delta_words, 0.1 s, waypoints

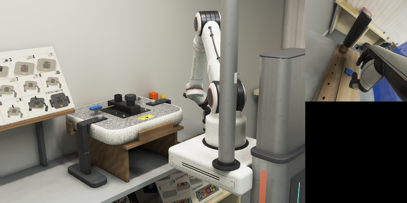R 316 687 1819, 4 100 2, 89 -5 46, 17, tips 24 39 154, 24 94 157, 9 62 105, -14 57 94, -31 56 84. Base. Camera 748, -1 27 96, 100 3 0

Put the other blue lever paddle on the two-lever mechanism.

R down 20 tipaway 0 open 1t500499500i500500500m500500500r500500500l500500500 B500500500
